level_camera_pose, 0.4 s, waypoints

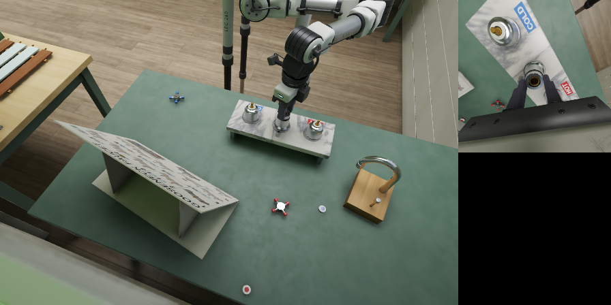R 166 577 515, 0 100 -1, 66 0 76, 34. Base. Camera 719, 0 84 54, 100 0 0
R542644379500600499566500576034 B500500500

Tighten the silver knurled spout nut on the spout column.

R542644379500600499561500579048
